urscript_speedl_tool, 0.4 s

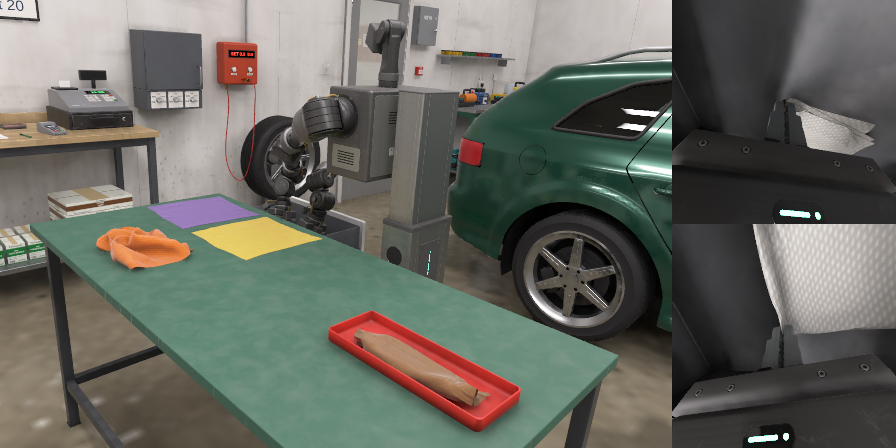R -92 724 1867, -32 94 -7, 70 29 65, 4. L -189 723 1969, -4 93 -37, 69 29 66, 4. Base. Camera 1389, 2 31 95, 100 -5 0

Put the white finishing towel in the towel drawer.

speedl(in_tool([-0.001, -0.003, 0.007, 0.03, -0.02, 0.01]), a=5) # right
rq_move(241) # right
speedl(in_tool([0.001, -0.002, 0.006, 0.04, 0.00, -0.03]), a=5) # left
rq_move(242) # left
set_base([0.000, 0.000, 0.000])
